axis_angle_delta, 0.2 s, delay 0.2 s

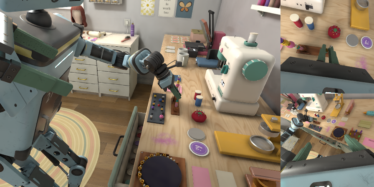R 268 -319 410, 62 48 -62, 49 -86 -17, 110. L 617 129 99, 63 -12 -77, -22 -97 -3, 11. Base. Camera 406 -601 529, 3 86 -50, 100 -1 4

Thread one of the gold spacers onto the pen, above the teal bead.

left position: 0.0 0.0 -0.7; gripper: 2.6
base: 0.0 0.0 0.0
